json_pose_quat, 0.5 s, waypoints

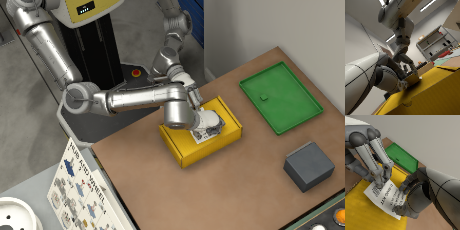R 727 59 89, 1 0 -100, 16 99 0, 40, tips 14 22 134, 25 78 135, 7 78 135, -11 44 71. L 649 65 103, 78 -7 -62, -61 5 -79, 0, tips 18 -46 134, 26 -58 135, 6 -59 135, -11 -47 60. Base. Camera 1463 -476 1646, -47 26 -85, 56 83 -5
{"right": {"position": [0.727, 0.059, 0.089], "rotation": [0.003, 0.078, 0.997, 0.000], "gripper": 0.040, "thumb": [0.014, 0.022, 0.134], "index": [0.025, 0.078, 0.135], "middle": [0.007, 0.078, 0.135], "ring": [-0.011, 0.044, 0.071]}, "left": {"position": [0.649, 0.065, 0.103], "rotation": [0.296, -0.608, 0.662, -0.322], "gripper": 0.000, "thumb": [0.018, -0.046, 0.134], "index": [0.026, -0.058, 0.135], "middle": [0.006, -0.059, 0.135], "ring": [-0.011, -0.047, 0.060]}, "base": [0.000, 0.000, 0.000]}

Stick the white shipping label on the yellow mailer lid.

{"right": {"position": [0.727, 0.059, 0.081], "rotation": [-0.001, 0.078, 0.997, -0.001], "thumb": [0.014, 0.023, 0.134], "index": [0.025, 0.079, 0.136], "middle": [0.007, 0.079, 0.135], "ring": [-0.011, 0.044, 0.072]}, "left": {"position": [0.656, 0.065, 0.105], "rotation": [0.246, -0.630, 0.686, -0.269], "gripper": 0.003, "thumb": [0.017, -0.042, 0.134], "index": [0.026, -0.063, 0.135], "middle": [0.006, -0.063, 0.135], "ring": [-0.011, -0.046, 0.061]}}
